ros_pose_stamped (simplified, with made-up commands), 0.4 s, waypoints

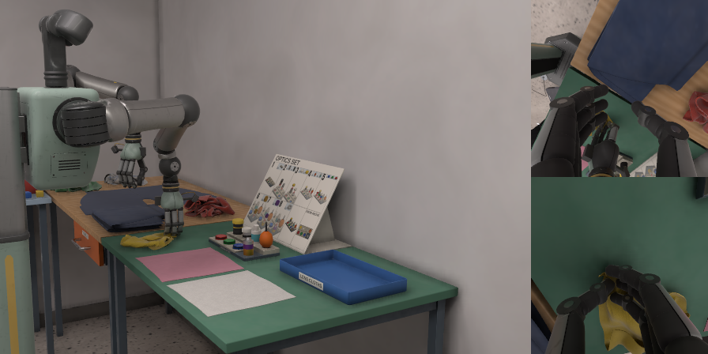R 445 126 18, -1 -8 -100, -13 -99 8, 0, tips 0 -16 143, 23 -9 142, 0 1 145, -23 -9 142. L 376 314 173, 0 0 -100, 87 49 0, 34, tips 0 27 145, 23 -25 147, 0 -25 146, -23 -25 147. Base. Camera -323 -1808 566, 50 85 -17, 86 -51 0
right_pose: {position: {x: 0.4447, y: 0.1259, z: 0.0184}, orientation: {x: 0.997, y: -0.066, z: -0.003, w: 0.038}}
right_gripper: {position: 0.0000}
right_thumb: {thumb_x: 0.0000, thumb_y: -0.0158, thumb_z: 0.1430}
right_index: {index_x: 0.0230, index_y: -0.0093, index_z: 0.1417}
right_middle: {middle_x: 0.0000, middle_y: 0.0015, middle_z: 0.1453}
right_ring: {ring_x: -0.0230, ring_y: -0.0087, ring_z: 0.1420}
left_pose: {position: {x: 0.3756, y: 0.3140, z: 0.1734}, orientation: {x: -0.503, y: -0.864, z: -0.001, w: 0.000}}
left_gripper: {position: 0.0336}
left_thumb: {thumb_x: 0.0000, thumb_y: 0.0267, thumb_z: 0.1452}
left_index: {index_x: 0.0230, index_y: -0.0247, index_z: 0.1466}
left_middle: {middle_x: 0.0000, middle_y: -0.0245, middle_z: 0.1465}
left_ring: {ring_x: -0.0230, ring_y: -0.0247, ring_z: 0.1465}
base: {forward: 0.0000, left: 0.0000, turn_left: 0.000}

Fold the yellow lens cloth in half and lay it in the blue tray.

right_pose: {position: {x: 0.4424, y: 0.1239, z: 0.0400}, orientation: {x: 0.997, y: -0.066, z: -0.003, w: 0.039}}
right_thumb: {thumb_x: 0.0000, thumb_y: -0.0004, thumb_z: 0.1359}
right_index: {index_x: 0.0230, index_y: -0.0092, index_z: 0.1415}
right_middle: {middle_x: 0.0000, middle_y: -0.0092, middle_z: 0.1412}
right_ring: {ring_x: -0.0230, ring_y: -0.0097, ring_z: 0.1416}
left_pose: {position: {x: 0.3757, y: 0.3140, z: 0.1733}, orientation: {x: -0.503, y: -0.864, z: -0.001, w: 0.000}}
left_gripper: {position: 0.0340}
left_thumb: {thumb_x: 0.0000, thumb_y: 0.0271, thumb_z: 0.1450}
left_index: {index_x: 0.0230, index_y: -0.0248, index_z: 0.1466}
left_middle: {middle_x: 0.0000, middle_y: -0.0252, middle_z: 0.1464}
left_ring: {ring_x: -0.0230, ring_y: -0.0247, ring_z: 0.1464}
